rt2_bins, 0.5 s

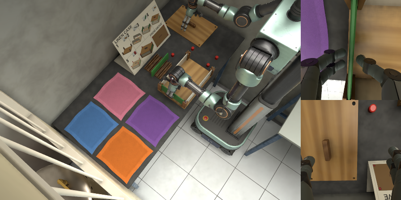R 585 -123 963, 0 0 -100, 0 100 0, 126, tips 0 -75 146, 12 74 147, -12 74 147. L 378 346 887, 0 7 -100, -2 -100 -7, 18, tips 0 18 145, 12 -17 146, -12 -17 147. Base. Camera 62 920 2368, 25 -28 -93, -79 -62 -2

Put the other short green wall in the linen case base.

0 128 128 128 128 128 128 0 128 128 128 128 128 128 128 128 128 128 128 136 128 128 128 155 128 140 128 128 116 128 128 116 128 128 128 128
